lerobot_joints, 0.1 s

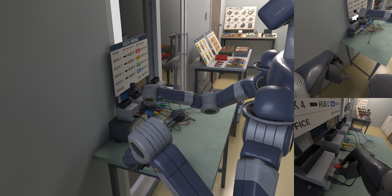R joints 14 60 -50 60 -4 -98 121, 679 -259 139, 48 -4 -87, -4 -100 2, 1, tips 15 35 124, 16 58 126, 6 45 63, -10 43 56, -22 42 51. L joints 79 58 -41 109 95 -107 3, 362 302 274, -15 -34 -93, -91 42 -1, 15, tips 15 -26 124, 15 -68 126, 6 -43 74, -10 -40 66, -21 -39 59. Torso joints 551. Base. Camera 115 798 714, 42 -83 -38, -90 -43 -6
{"right_j1.pos": 14.4, "right_j2.pos": 59.8, "right_j3.pos": -50.2, "right_j4.pos": 59.7, "right_j5.pos": -4.5, "right_j6.pos": -97.8, "right_j7.pos": 121.3, "right_grip.pos": 1, "right_thumb_x.pos": 14.9, "right_thumb_y.pos": 35.0, "right_thumb_z.pos": 124.3, "right_index_x.pos": 15.7, "right_index_y.pos": 57.8, "right_index_z.pos": 126.3, "right_middle_x.pos": 6.5, "right_middle_y.pos": 44.7, "right_middle_z.pos": 63.1, "right_ring_x.pos": -10.4, "right_ring_y.pos": 43.0, "right_ring_z.pos": 56.1, "right_little_x.pos": -22.1, "right_little_y.pos": 42.0, "right_little_z.pos": 50.6, "left_j1.pos": 79.1, "left_j2.pos": 58.2, "left_j3.pos": -41.1, "left_j4.pos": 108.8, "left_j5.pos": 95.0, "left_j6.pos": -107.1, "left_j7.pos": 3.4, "left_grip.pos": 15, "left_thumb_x.pos": 14.9, "left_thumb_y.pos": -26.1, "left_thumb_z.pos": 124.1, "left_index_x.pos": 15.1, "left_index_y.pos": -68.2, "left_index_z.pos": 125.8, "left_middle_x.pos": 6.2, "left_middle_y.pos": -43.3, "left_middle_z.pos": 73.8, "left_ring_x.pos": -9.8, "left_ring_y.pos": -40.1, "left_ring_z.pos": 66.2, "left_little_x.pos": -21.1, "left_little_y.pos": -38.7, "left_little_z.pos": 59.3, "t1.pos": 551.4, "forward.pos": 0.0, "left.pos": 0.0, "turn_left.pos": 0.0}

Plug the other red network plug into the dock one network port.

{"right_j1.pos": 13.0, "right_j2.pos": 60.6, "right_j3.pos": -49.7, "right_j4.pos": 57.4, "right_j5.pos": -4.4, "right_j6.pos": -97.0, "right_j7.pos": 122.3, "right_grip.pos": 0, "right_thumb_x.pos": 22.0, "right_thumb_y.pos": 75.7, "right_thumb_z.pos": 101.7, "right_index_x.pos": 25.7, "right_index_y.pos": 14.8, "right_index_z.pos": 98.3, "right_middle_x.pos": 6.5, "right_middle_y.pos": 44.7, "right_middle_z.pos": 63.5, "right_ring_x.pos": -10.7, "right_ring_y.pos": 43.1, "right_ring_z.pos": 56.4, "right_little_x.pos": -21.5, "right_little_y.pos": 41.1, "right_little_z.pos": 51.2, "left_j1.pos": 79.1, "left_j2.pos": 58.2, "left_j3.pos": -41.1, "left_j4.pos": 108.6, "left_j5.pos": 94.9, "left_j6.pos": -107.1, "left_j7.pos": 3.3, "left_grip.pos": 15, "left_thumb_x.pos": 14.3, "left_thumb_y.pos": -26.3, "left_thumb_z.pos": 124.2, "left_index_x.pos": 15.1, "left_index_y.pos": -67.7, "left_index_z.pos": 126.0, "left_middle_x.pos": 6.5, "left_middle_y.pos": -43.6, "left_middle_z.pos": 73.7, "left_ring_x.pos": -9.9, "left_ring_y.pos": -40.1, "left_ring_z.pos": 65.7, "left_little_x.pos": -20.9, "left_little_y.pos": -38.6, "left_little_z.pos": 59.2, "t1.pos": 551.4, "forward.pos": 0.1, "left.pos": 0.1, "turn_left.pos": 0.0}
